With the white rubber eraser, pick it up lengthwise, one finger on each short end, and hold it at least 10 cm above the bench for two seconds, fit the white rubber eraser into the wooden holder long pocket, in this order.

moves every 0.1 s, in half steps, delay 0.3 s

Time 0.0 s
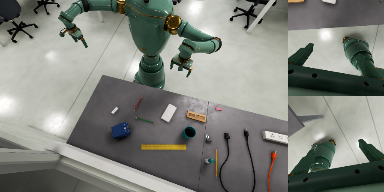C564 R363686461500600500417500556110e371649532 L551681383500600501417499556110e607656418

hold
B501501502
B503504505
B506507511
B509511517
B512515522
L502500499 B514518527
B517521532
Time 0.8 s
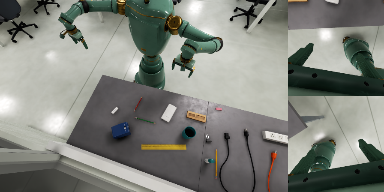C564 R366686453501600499415501553110e371649524 L556681381500600501415499553110e611656418

R502498500 B519524536
B521527541
B523529544
B524532547
B526534550
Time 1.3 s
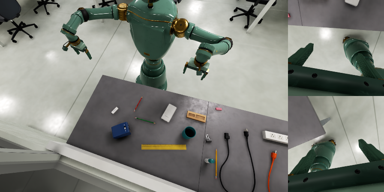C564 R380686422501600500409501542110e377649492 L578681373500600501409499542110e628656417

B527535551
B527536553
B527536554
B527536554
B528536554
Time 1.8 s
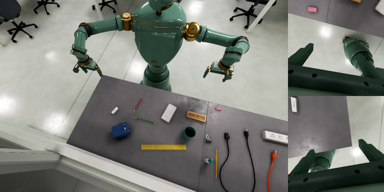C564 R409686378501600500403501524110e393649447 L613681367499600501403499525110e653656420

B527535552
B526534550
B525533548
B524531546
B522528542
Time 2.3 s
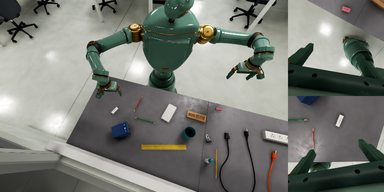C564 R447686339500600500400500505110e418649403 L649681369499600501400499505110e678656428

B520525538
B518523534
B516520530
B513516525
B510513519
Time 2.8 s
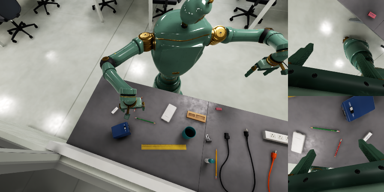C564 R482686314500600500401500489110e443649373 L677681375499600500401499490110e697656438

B508509514
B505505508
hold
hold
hold
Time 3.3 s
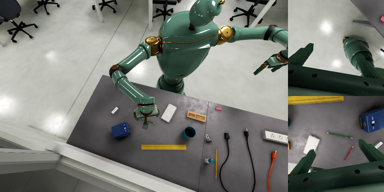C564 R498686305500600500402500483110e455649361 L689681378499600500401499483110e704656442

hold
hold
R481504510500496500466
R458510521500490500500
R437518530500486500500
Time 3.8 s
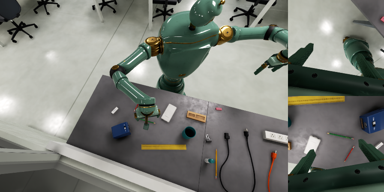C564 R498686305500600500402500483110e455649361 L689681378499600500401499483110e704656442

R426522536500482500500
R419526540500480500500
R414528542500478500500
R414532543502478500500
R414534542502480500500
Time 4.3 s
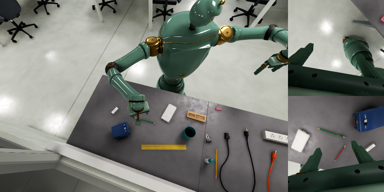C564 R482691313501600500405500469076e444654373 L688681378499600500401499483110e704656442

R414536542501480502500
R417538540500478502500
R419542540500478500500
R419546539500478500500
R423550537500480500500
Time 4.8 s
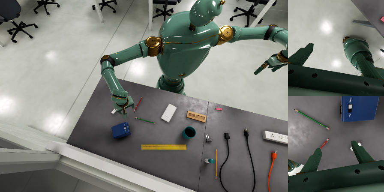C564 R459701324500600500413500451076e433657392 L688681378499600500401499483110e704656442

R428556536500480500500
R433564533500478502500
R440570529500478502500
R453572524500480500500
R467572517500482500500
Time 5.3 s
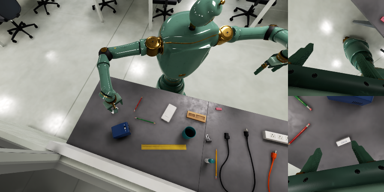C564 R438716334500600500425500434076e429656406 L688681378499600500401499483110e704656442

R481560510500488502500
R493542504
R500522502500498500500
R500506500
hold
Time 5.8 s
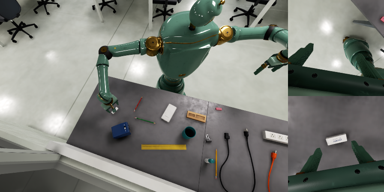C564 R431733338500600500434500425076e429657408 L688681378499600500401499483110e704656442

hold
hold
hold
R500498500
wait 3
R503508495500500500494
R506516491500498500500
R506522491
R503522495
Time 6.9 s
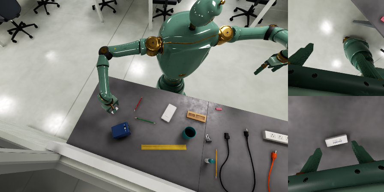C564 R431734338500600500434500425076e429657407 L688681378499600500401499483110e704656442

R500518498
R500512498498498500500
R500506498
R500502500
hold
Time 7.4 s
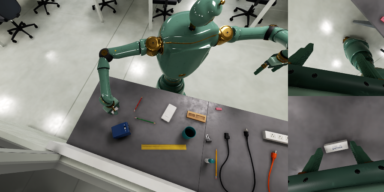C564 R432739336500600500435500424070e430658404 L688681378499600500401499483110e704656442

hold
R500500502500500500485
hold
hold
R500498500
R500496500
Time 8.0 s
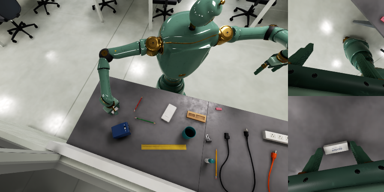C564 R432740336500600500436500424059e430658404 L688681378499600500401499483110e704656442

R500488500500500500495
R500476500
R500458500
R502442500
R501426502
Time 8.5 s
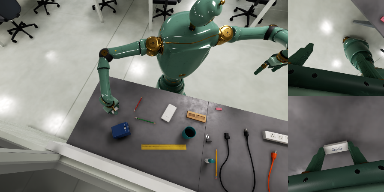C564 R432737336500600500435500424059e430658405 L688681378499600500401499483110e704656442

R500416502
R500418500
R500426500
R500442500e498502500
R500458500e499506498
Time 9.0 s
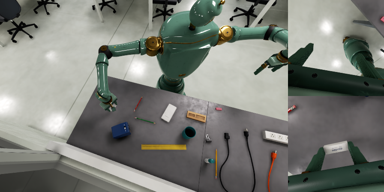C564 R432718336500600499436499424059e429655409 L688681378499600500401499483110e704656442

R500478500
hold
hold
hold
R500498500
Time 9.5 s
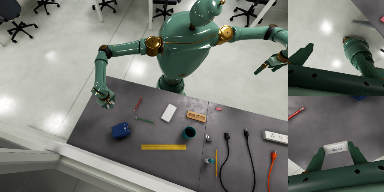C564 R432708336500600500436500424059e429655409 L688681378499600500401499483110e704656442

hold
hold
hold
hold
hold
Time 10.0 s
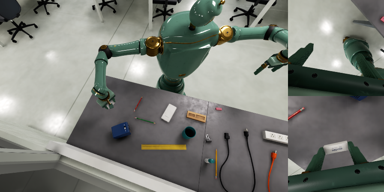C564 R432708336500600500436500424059e429655409 L688681378499600500401499483110e704656442

hold
hold
hold
hold
hold
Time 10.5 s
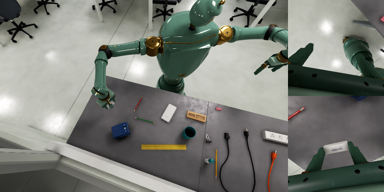C564 R432708336500600500436500424059e429655409 L688681378499600500401499483110e704656442

hold
hold
hold
hold
hold
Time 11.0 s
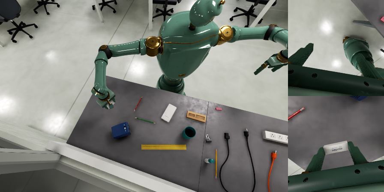C564 R432708336500600500436500424059e429655409 L688681378499600500401499483110e704656442

hold
hold
hold
hold
hold
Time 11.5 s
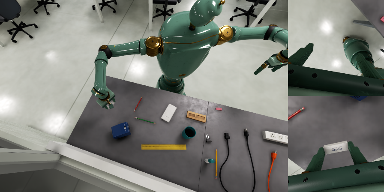C564 R432708336500600500436500424059e429655409 L688681378499600500401499483110e704656442

R525500498500506500500
R554500496500512500500
R579500494500516500500
R594498491500518500500
R603500489500520500500
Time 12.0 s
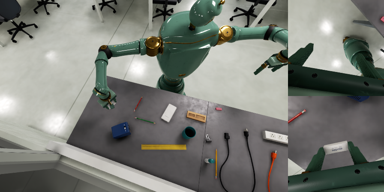C564 R437709335500600500432500426059e429656408 L688681378499600500401499483110e704656442

R605500490500522498500
R607500490500522498500
R609500491500522498500
R607500490500522500500
R607500490498522500500
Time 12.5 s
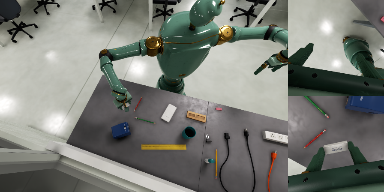C564 R465709333500600500419500441059e432657397 L688681378499600500401499483110e704656442

R607500490498522500500e535504430
R607502490500522498500e539500429
R607502490500522498500
R607502490500522498500
R607502490498522500500
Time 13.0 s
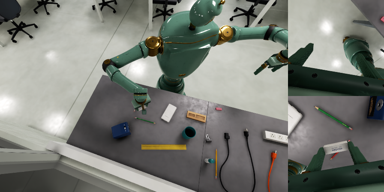C564 R493709330499600500409499459059e440659379 L688681378499600500401499483110e704656442

R607502490498522500500
R607502490499522498500
R607504490499520498500
R607506490499520498500
R607506490500522498500
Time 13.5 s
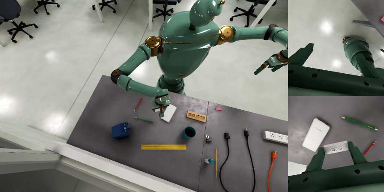C564 R522710327499600500402499478059e458659359 L688681378499600500401499483110e704656442

R605508490500522498500
R605508490498522500500
R605510490498522500500
R607514490499522498500e598510478
R605518490499522498500
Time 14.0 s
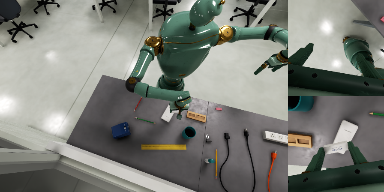C564 R551712324499600501400499498059e482657345 L688681378499600500401499483110e704656442

R603524489499522498500
R601530491499522498500
R596538492499522498500
R582552491499520498500
R563560492499516498500
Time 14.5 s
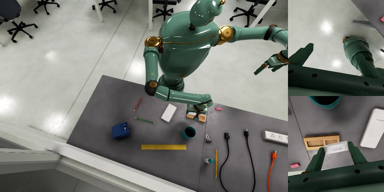C564 R580718321499600501402499519059e510660342 L688681378499600500401499483110e704656442

R536556496498510500500
R515546497
R502526499
R500510500
hold
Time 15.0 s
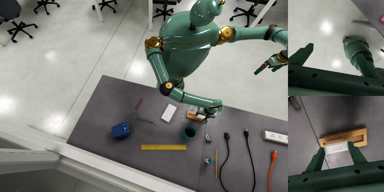C564 R594732320499600501405499531059e527668345 L688681378499600500401499483110e704656442

hold
hold
R500500502500500498500
R503502505
R503504505
R503506503499498498500
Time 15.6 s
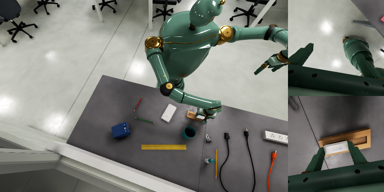C564 R595733320500600500405500531059e527669345 L688681378499600500401499483110e704656442

R501508502
R500508502500500500500
R500508502
R500508502
R500508500
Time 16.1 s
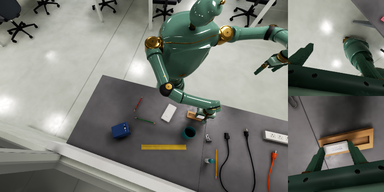C564 R595735321501600500405501530059e527670345 L688681378499600500401499483110e704656442

R498508500
hold
hold
hold
R500498500500500500514
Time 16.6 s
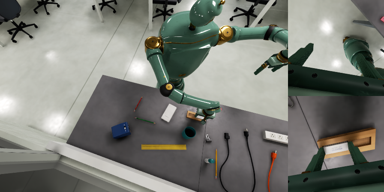C564 R595737321501600500405501530059e527672346 L688681378499600500401499483110e704656442

R500498500500500500509
hold
hold
R500498502500500500508
hold
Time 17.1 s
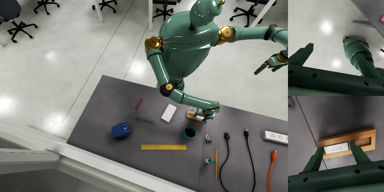C564 R595737320501600500405501530068e527672346 L688681378499600500401499483110e704656442

R500490500
R500476500
R500454500
R500434502
R500418502
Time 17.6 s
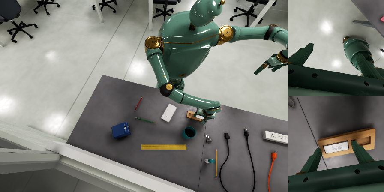C564 R595735320501600500405501530076e527670345 L688681378499600500401499483110e704656442

R500412502
R500420502
R500438500
R500462500
R500484500
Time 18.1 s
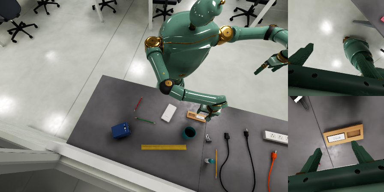C564 R595715321501600500405501530076e526658344 L688681378499600500401499483110e704656442

hold
hold
hold
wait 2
R498500501
hold
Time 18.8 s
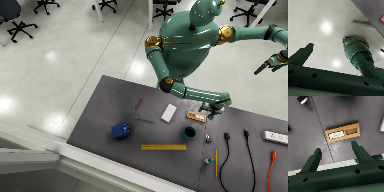C564 R595710321501600500405500530076e526655344 L688681378499600500401499483110e704656442

hold
hold
hold
hold
R500498502
hold
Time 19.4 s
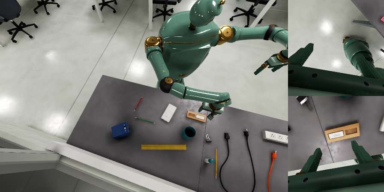C564 R595710321501600500405500530076e526655344 L688681378499600500401499483110e704656442

hold
hold
hold
hold
hold
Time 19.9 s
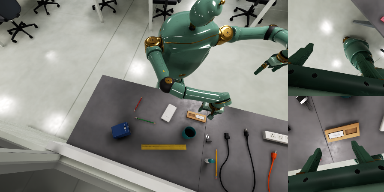C564 R595710321501600500405500530076e526655344 L688681378499600500401499483110e704656442

hold
hold
hold
hold
hold
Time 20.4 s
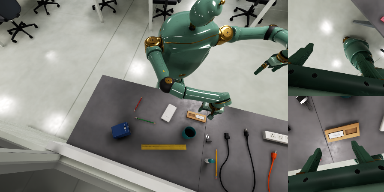C564 R595710321501600500405500530076e526655344 L688681378499600500401499483110e704656442

done
